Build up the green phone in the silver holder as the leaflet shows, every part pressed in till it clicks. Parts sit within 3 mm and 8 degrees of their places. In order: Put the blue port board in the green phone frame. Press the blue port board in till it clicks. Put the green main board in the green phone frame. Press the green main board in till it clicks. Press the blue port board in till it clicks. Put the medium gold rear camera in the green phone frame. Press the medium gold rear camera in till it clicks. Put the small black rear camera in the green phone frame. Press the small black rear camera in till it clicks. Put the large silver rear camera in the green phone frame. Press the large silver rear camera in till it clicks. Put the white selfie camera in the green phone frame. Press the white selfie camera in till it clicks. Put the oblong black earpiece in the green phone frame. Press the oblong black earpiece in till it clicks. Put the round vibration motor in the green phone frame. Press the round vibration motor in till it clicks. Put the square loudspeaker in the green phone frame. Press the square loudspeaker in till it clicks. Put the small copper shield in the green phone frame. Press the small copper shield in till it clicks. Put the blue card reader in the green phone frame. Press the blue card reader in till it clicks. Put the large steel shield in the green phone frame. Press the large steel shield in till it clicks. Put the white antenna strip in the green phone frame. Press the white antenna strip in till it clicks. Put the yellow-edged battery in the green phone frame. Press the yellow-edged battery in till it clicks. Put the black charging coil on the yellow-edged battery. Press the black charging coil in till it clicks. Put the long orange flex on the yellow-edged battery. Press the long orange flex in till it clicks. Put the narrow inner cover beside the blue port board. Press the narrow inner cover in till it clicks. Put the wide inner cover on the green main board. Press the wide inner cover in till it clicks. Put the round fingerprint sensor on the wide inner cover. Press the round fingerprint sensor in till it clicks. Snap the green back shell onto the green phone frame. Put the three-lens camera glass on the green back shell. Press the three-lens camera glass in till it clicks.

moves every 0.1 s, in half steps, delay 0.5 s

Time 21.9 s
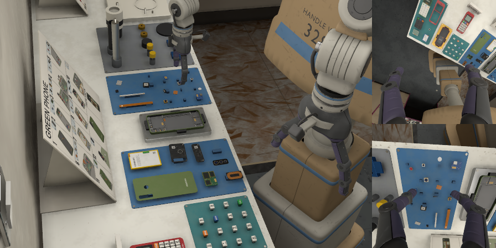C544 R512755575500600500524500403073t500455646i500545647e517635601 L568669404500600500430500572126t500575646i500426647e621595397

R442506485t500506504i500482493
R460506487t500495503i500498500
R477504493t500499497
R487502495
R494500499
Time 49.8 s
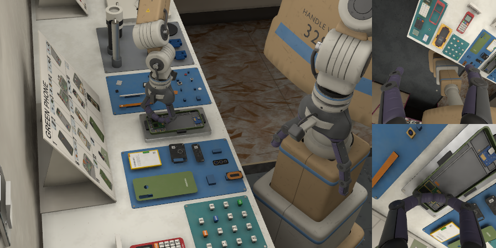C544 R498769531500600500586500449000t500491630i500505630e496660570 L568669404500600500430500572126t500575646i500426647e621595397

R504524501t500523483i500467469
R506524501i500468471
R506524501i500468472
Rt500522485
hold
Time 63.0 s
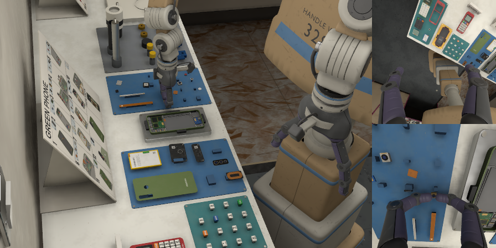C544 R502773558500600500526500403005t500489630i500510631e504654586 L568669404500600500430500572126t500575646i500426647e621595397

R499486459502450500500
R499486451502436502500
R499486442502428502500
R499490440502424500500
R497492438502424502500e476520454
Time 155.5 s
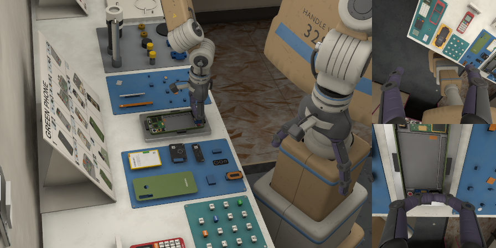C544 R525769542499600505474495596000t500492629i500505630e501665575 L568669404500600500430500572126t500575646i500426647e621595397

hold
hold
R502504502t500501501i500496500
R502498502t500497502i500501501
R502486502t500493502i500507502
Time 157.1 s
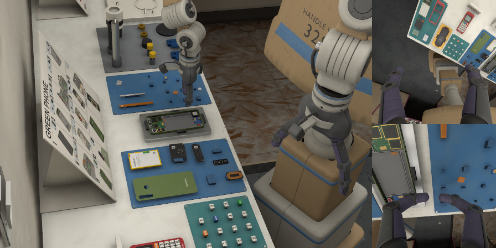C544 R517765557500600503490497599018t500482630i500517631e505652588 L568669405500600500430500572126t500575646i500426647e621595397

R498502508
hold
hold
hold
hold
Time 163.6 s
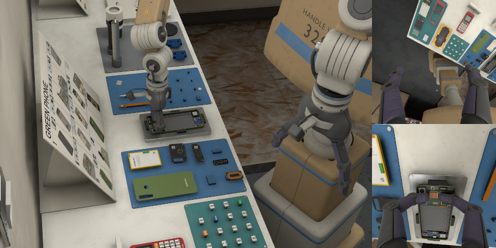C544 R496770528500600495477504597017t500483629i500516631e497662571 L568669404500600500430500572126t500575646i500426647e621595397

R512494503498496500500t500504499i500495500
R510496502500496500500t500503500i500495500
Rt500503500i500495500
Rt500503500i500495500
Rt500504500i500496500
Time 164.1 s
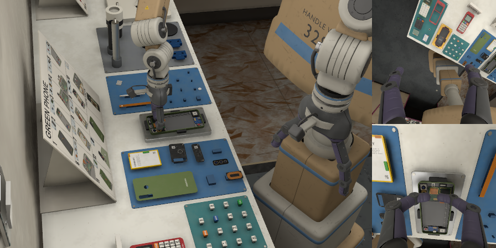C544 R497766528501600495476505597010t500486630i500513631e497660572 L568669404500600500430500572126t500575646i500426647e621595397

Rt500504500
Rt500502500i500499500
Rt500502498i500495497
Ri500495497
hold
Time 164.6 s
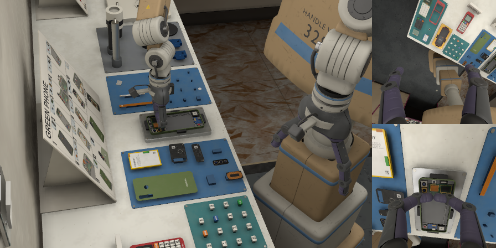C544 R498766528501600495474505596000t500491630i500506631e497660573 L568669404500600500430500572126t500575646i500426647e621595397

R502498500
R494508499
R486516497
R490514498
R498510500
R502508502t500501499
R502510502t500503499i500495498
R502512500i500495498
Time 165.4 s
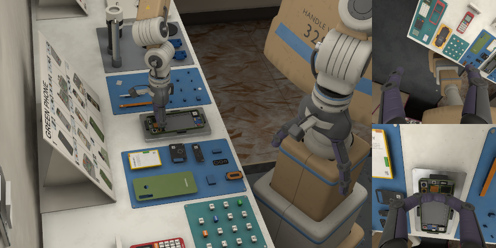C544 R498767528501600495474505596000t500492630i500505631e497660572 L568669404500600500430500572126t500575646i500426647e621595397

R504514501
R503514503
Rt500503500
R503512503
hold
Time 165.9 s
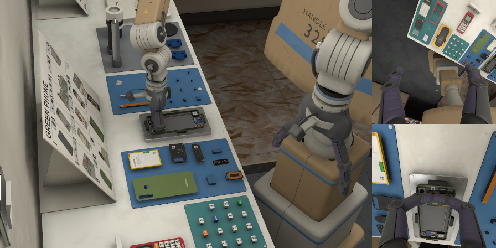C544 R496770528501600495474505596000t500492629i500504629e497662571 L568669404500600500430500572126t500575646i500426647e621595397

hold
R503506503t500500501i500498501
R503498503t500496502i500505502
R503486503t500493502i500510503
R503476505500504500500
R503474521500516500500t500496501i500508502
R507480543502530500500t500498500i500504500
R509484570502546500500
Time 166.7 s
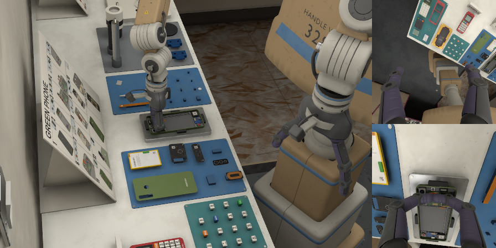C544 R496770528501600495474505596000t500492628i500504628e497662571 L568669404500600500430500572126t500575646i500426647e621595397

R509486586502556500500
R510488601502566500500
R512490601502570500500
R511494605502572498500
R512498603502570498500
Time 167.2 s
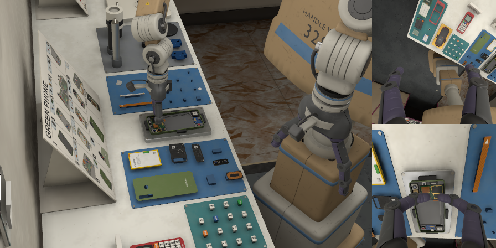C544 R496766534500600495488505599013t500485630i500515631e498658576 L568669404500600500430500572126t500575646i500426647e621595397

R511502605502570498500
R509506605502570498500
R510508592502562498500
R509508578502554498500
R507506559500542500500
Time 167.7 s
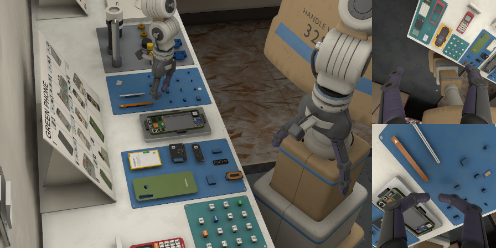C544 R499764560499600498547503588014t500484630i500515630e506648590 L568669405500600500430500572126t500575646i500426647e621595397

R506506544500530500500
R506504528500518500500
R505502515500510500500
R503500505
hold
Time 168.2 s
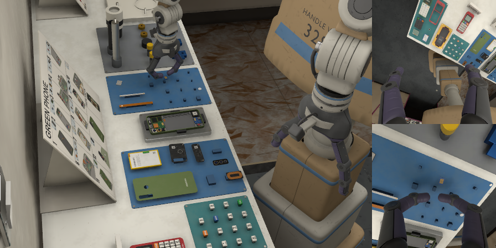C544 R501767584500600500587500549014t500484630i500515630e510642595 L568669405500600500430500572126t500575646i500426647e621595397

R502498500502500500500
hold
hold
hold
R502508498
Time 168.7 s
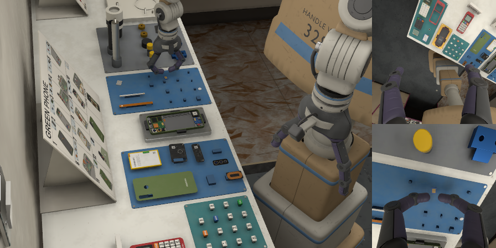C544 R501768589500600500592500538014t500484630i500515630e510642595 L568669404500600500430500572126t500575646i500426647e621595397

R504520499498500500500
R504524499
R502520498
R502512500
R502504500
hold
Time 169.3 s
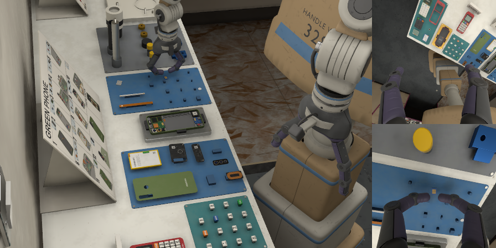C544 R501770589500600500592500538014t500484630i500515630e510643595 L568669404500600500430500572126t500575646i500426647e621595397

Rt500506500i500495500
hold
hold
Rt500503500i500495500
R504500501t500500499i500497499
Rt500501498i500495497
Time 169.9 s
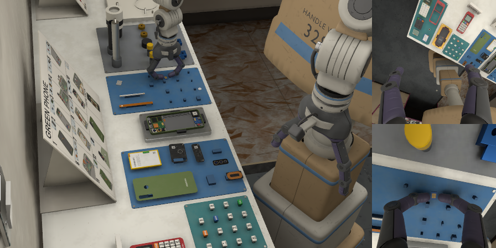C544 R501774589500600500592500538014t500485630i500515630e509648593 L568669404500600500430500572126t500575646i500426647e621595397

Rt500502498
Rt500504499i500495498
Rt500503499
hold
hold
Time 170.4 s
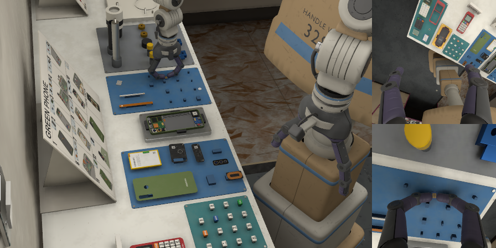C544 R502774589500600500592500538007t500489630i500512631e509648594 L568669404500600500430500572126t500575646i500426647e621595397

R502492500
R502482500
R502468498
R501458496
R501464476
R500474453500502500500
R500480426500504500500
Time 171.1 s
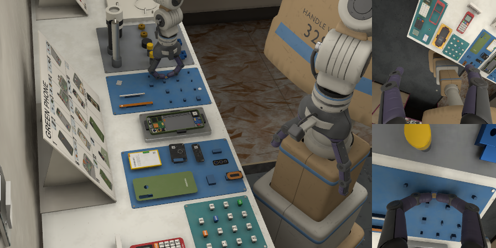C544 R502773589500600500592500538006t500488630i500511631e509647594 L567669405500600500430500572126t500575646i500426647e621595397

R498482409500506500500
R497486395500508500500
R498492391500508500500
R497496385500506500500
R498500391500506500500e467550447
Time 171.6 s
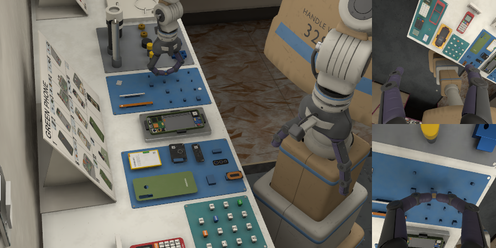C544 R501766582500600500593500537006t500488630i500511631e510641596 L568669404500600500430500572126t500575646i500426647e621595397

R498504401500506500500e466546441
R497506413500506500500
R500508436
R502506453500502500500
R502504472500502500500
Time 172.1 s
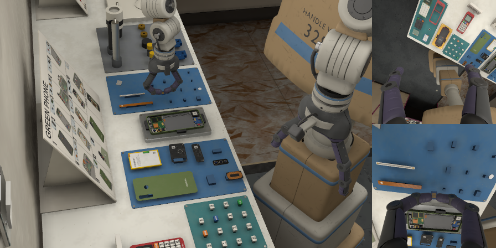C544 R500764555500600500595500531006t500488630i500511631e506648590 L568669404500600500430500572126t500575646i500426647e621595397

R502502482
hold
R502498498
hold
hold
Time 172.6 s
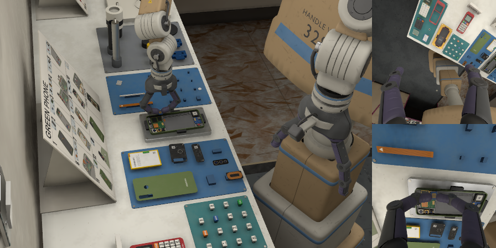C544 R499766536500600500596500528006t500488630i500511631e499658578 L568669404500600500430500572126t500575646i500426647e621595397

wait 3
R502506500
R502512500500502500500
R504512501
R502508500
R502504500
Ri500496498
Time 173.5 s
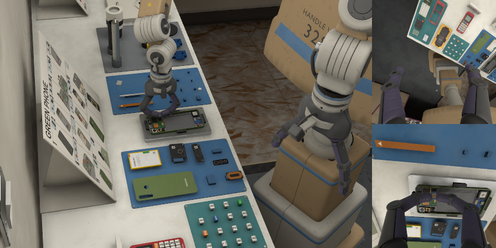C544 R498767535500600500596500527006t500488630i500511631e499659576 L568669404500600500430500572126t500575646i500426647e621595397

R504498499t500501499i500499499
Rt500499500i500501500
Rt500496500i500503500
R502498500i500504500
hold
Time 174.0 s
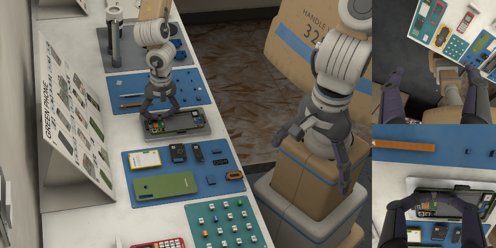C544 R498770535500600500596500526006t500488630i500511631e499661575 L568669404500600500430500572126t500575646i500426647e621595397

hold
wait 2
R502492500
R502488500
R502484498
R504482499t500506500i500495500
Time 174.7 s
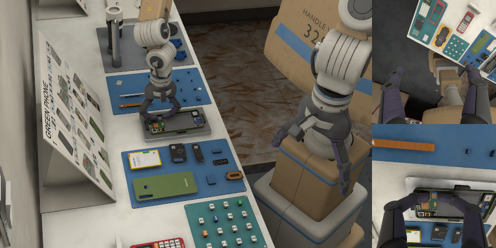C544 R499770535500600500596500526014t500485630i500515631e499661575 L568669404500600500430500572126t500575646i500426647e621595397

R505484495
R507488489i500495500
R507492489t500504500i500495500
Rt500503500i500495500
Rt500503500i500495500
R502498498t500501500i500498500
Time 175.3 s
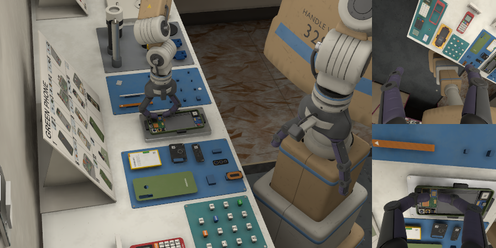C544 R499768535500600500596500527013t500486630i500515631e499660575 L568669404500600500430500572126t500575646i500426647e621595397

Rt500501499i500496498
Rt500502499
hold
Rt500502499
hold
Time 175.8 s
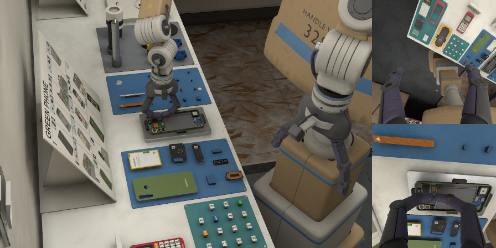C544 R499766533500600500596500526000t500493630i500507631e498660575 L568669404500600500430500572126t500575646i500426647e621595397

hold
R500506508502500502500
R499514514
R499514512
R501510506
R502508500
R502510500t500502499i500496498
R504512501t500503499i500495498
R504514501
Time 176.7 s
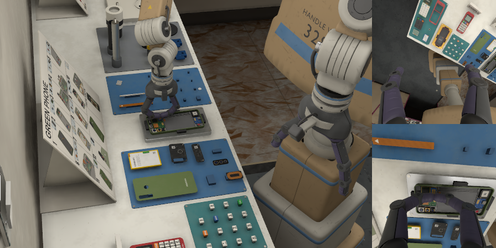C544 R499768534500600500596500526000t500493630i500506631e498660575 L568669404500600500430500572126t500575646i500426647e621595397

hold
hold
R504506501
R504498501t500499501i500498500
R504486501t500495502i500504502
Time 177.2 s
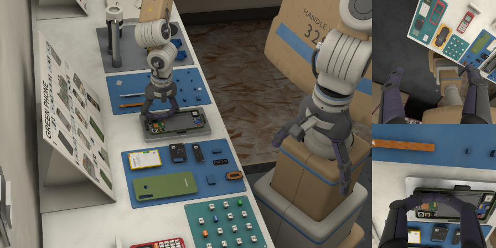C544 R499770535499600500596501526000t500493628i500506629e499661574 L568669404500600500430500572126t500575646i500426647e621595397

R502476502500502500500t500492502i500508502
R493476511500516500500t500487502i500513501
R485480523500530500500t500490500
R474486535500546500500
R465488546500558500500
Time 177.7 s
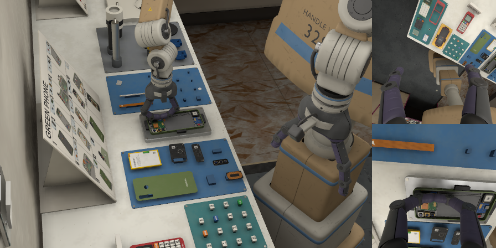C544 R499770535500600500596500526000t500493629i500506629e499661574 L567669404500600500430500572126t500575646i500426647e621595397

R460488550500568500500
R460490552500570500500i500501500
R459492556500572500500
R457492554500570500500
R457494556500572500500
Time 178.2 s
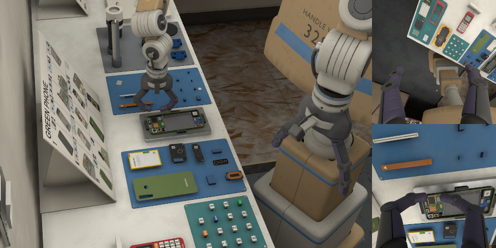C544 R494766541500600500600500501023t500480630i500519631e500657579 L568669404500600500430500572126t500575646i500426647e621595397

R459498556500572500500
R457500554502574502500
R457502554502572502500
R457504556500572500500
R459506554500570500500
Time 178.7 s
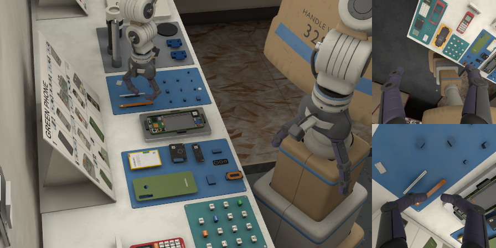C544 R483764555500600500581500442024t500479630i500520631e502652584 L568669404500600500430500572126t500575646i500426647e621595397

R465506547500564500500
R470506541502554502500
R477504532502542502500
R483504521500530500500
R491502514500520500500
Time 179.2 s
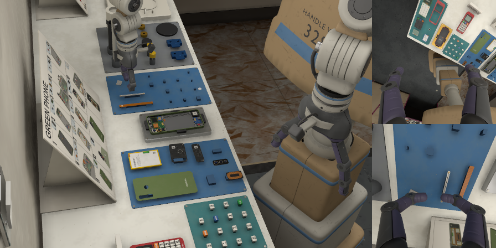C544 R471766570501600500528500404024t500479630i500520631e503652585 L568669404500600500430500572126t500575646i500426647e621595397

R496502509502510500500
R501498504502504502500
hold
R504496501500500500500
hold
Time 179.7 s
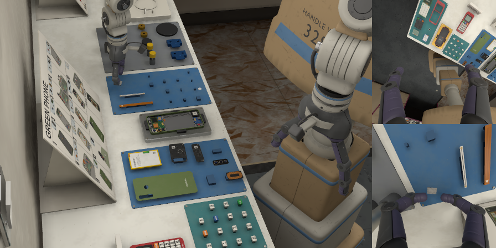C544 R464768578501600500488500401024t500479630i500520631e502657583 L568669404500600500430500572126t500575646i500426647e621595397

hold
hold
R504508499
R507520497500498502500
R507524497
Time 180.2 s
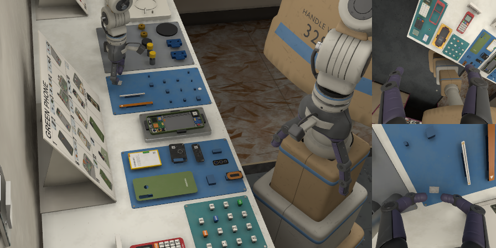C544 R463768579501600500485501401024t500479630i500520631e502658582 L568669404500600500430500572126t500575646i500426647e621595397

R504518501
R504510501
R502504498
hold
hold
Rt500505501i500496501
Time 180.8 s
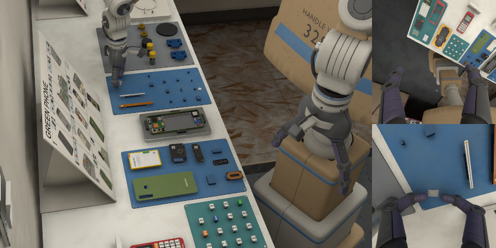C544 R464772579500600500486500401024t500479630i500520631e502660581 L568669404500600500430500572126t500575646i500426647e621595397

hold
Ri500496500
Rt500503500i500495500
Rt500498500i500499500
Rt500500499i500496498
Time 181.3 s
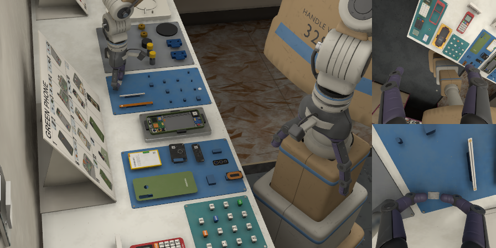C544 R464774579500600500486500401024t500479630i500520630e502662580 L568669404500600500430500572126t500575646i500426647e621595397

R504500501t500501498i500495497
Rt500503499i500495498
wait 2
R504490501e495492497
R504482501
R504466501
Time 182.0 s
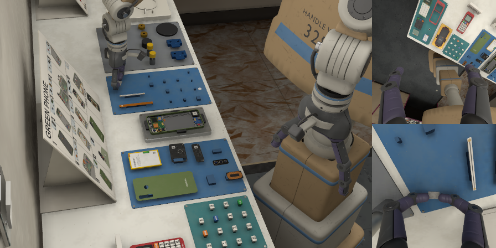C544 R464774579500600500486500401016t500483629i500516630e502662580 L568669404500600500430500572126t500575646i500426647e621595397

R507458497
R517462481500496500500
R530474459502490500500
R545478436504484499500
R557480420504480499500
R565484410506478499500
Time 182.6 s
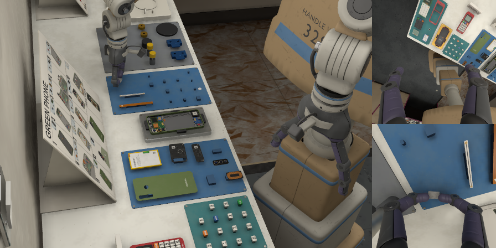C544 R464770579500600500486500401016t500483630i500516630e502659581 L567669404500600500430500572126t500575646i500426647e621595397

R566490408506476499500
R568494405506476499500
R566498408506478501500
R560504417506480501500
R553508430504482499500
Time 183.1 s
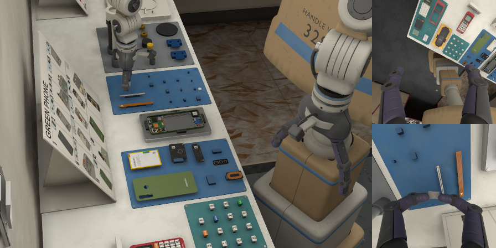C544 R473764565500600503498503400016t500483630i500516630e502652585 L568669404500600500430500572126t500575646i500426647e621595397

R541506446502486498500e486526454
R532506460502490500500
R520504476502494500500
R513502487502496500500
R508500494
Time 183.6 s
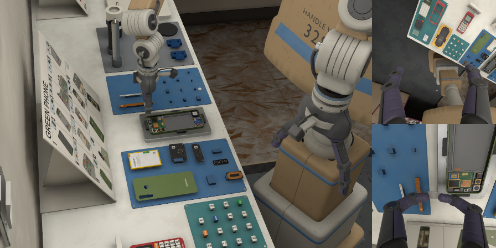C544 R489764541498600509518509402016t500483630i500516630e499659577 L568669404500600500430500572126t500575646i500426647e621595397

hold
hold
hold
hold
hold
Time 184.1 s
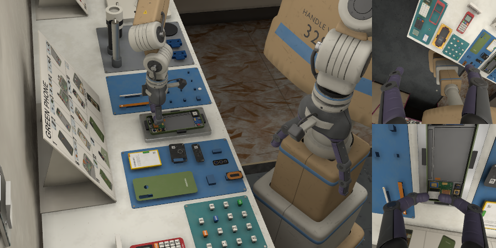C544 R495766533497599510525511404016t500483630i500516630e497664569 L568669404500600500430500572126t500575646i500426647e621595397

hold
R500504500500496500500
R498510502500494500500
R498510500
R500508500
hold
R504500501i500496499
Rt500501500i500499500
R502498500t500499500i500501500
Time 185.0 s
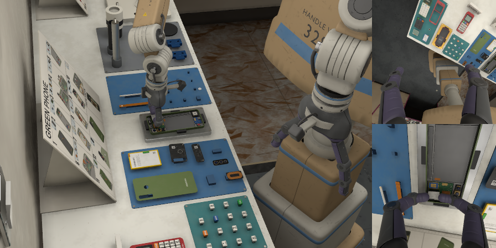C544 R494768533497599510528511405016t500483630i500516630e497664569 L568669404500600500430500572126t500575646i500426647e621595397

Rt500496500i500503500
Ri500504500
hold
hold
Rt500499500i500502500
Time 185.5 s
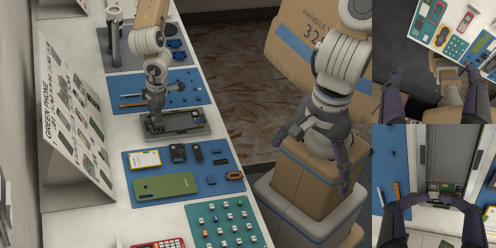C544 R494769533497599510528511405016t500483630i500516631e497665568 L568669404500600500430500572126t500575646i500426647e621595397

hold
R502494500
R502488500
R502482500
R502480498t500506500i500496501
R498486498
R493492496500502500500i500495500
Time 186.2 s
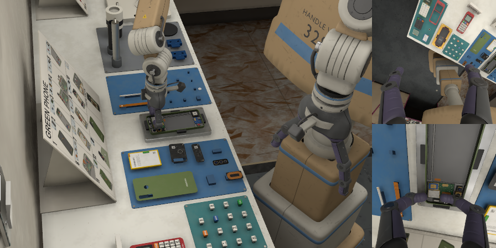C544 R494769533497599510528511405024t500479630i500519630e497665568 L568669404500600500430500572126t500575646i500426647e621595397

R493496496t500503500i500495500
R497496497500502500500t500502500i500495500
Rt500503500i500495500
Rt500503500i500495500
Rt500504500i500495500
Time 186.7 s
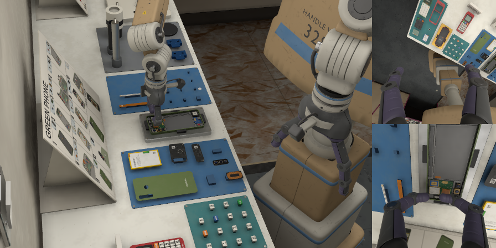C544 R493766533497599510528511404017t500484630i500517631e497664569 L568669404500600500430500572126t500575646i500426647e621595397

Rt500504500i500495500
Rt500504500i500495500
Rt500504500
Rt500504500
Rt500501499i500497498
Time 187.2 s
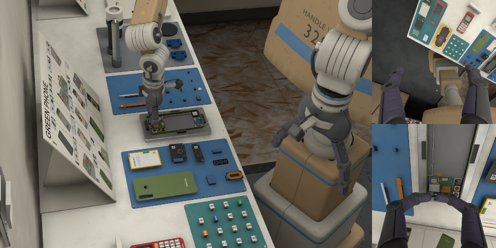C544 R492766533497599510526511404006t500488630i500510631e497664568 L568669404500600500430500572126t500575646i500426647e621595397

R504498501t500501498i500495497
R512506503t500501498
R518514504
R514514503498502500500t500502499
R507512504
R502508502
